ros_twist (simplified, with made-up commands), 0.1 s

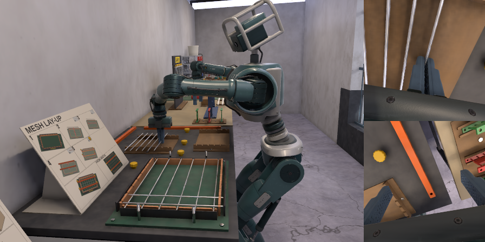R 329 -339 160, -1 -1 -100, -19 -98 1, 110. L 482 23 21, 0 0 -100, -100 0 0, 3. Base. Camera 146 1391 436, 16 -96 -22, -99 -15 -5

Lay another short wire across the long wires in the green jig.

right_twist: {linear: {x: 0.000, y: 0.000, z: 0.000}, angular: {x: 0.00, y: 0.00, z: 0.00}}
right_gripper: {position: 0.110}
left_twist: {linear: {x: 0.000, y: 0.000, z: 0.121}, angular: {x: 0.00, y: 0.00, z: 0.00}}
left_gripper: {position: 0.000}
cmd_vel: {linear: {x: 0.000, y: 0.000}, angular: {z: 0.00}}
